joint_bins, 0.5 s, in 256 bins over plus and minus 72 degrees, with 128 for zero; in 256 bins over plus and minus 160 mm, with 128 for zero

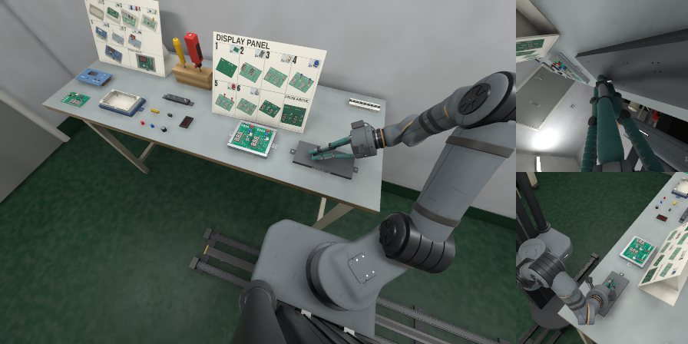R joints 46 -45 36 121 44 73 -84, 443 119 37, -16 79 -59, 12 -58 -81, 16. Torso joints 620. Base. Camera 1 190 635, 44 16 -88, 33 -94 0

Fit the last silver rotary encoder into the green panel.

128 128 125 128 126 130 131 23 128 128 128 128
